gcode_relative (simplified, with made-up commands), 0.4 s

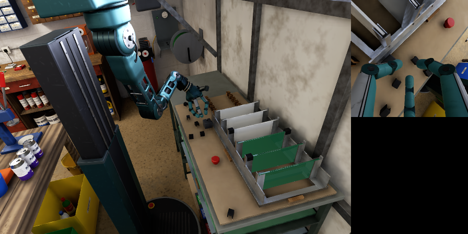R 337 270 119, 28 -45 -85, -87 -50 -2, 33, tips 0 -25 152, 22 12 153, -21 12 152. Base. Camera 307 -666 766, -10 82 -57, 99 3 -14

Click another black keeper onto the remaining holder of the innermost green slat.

G91 G1 X-24.9 Y36.1 Z-41.0 A-7.4 B12.2 C12.6 S32.9
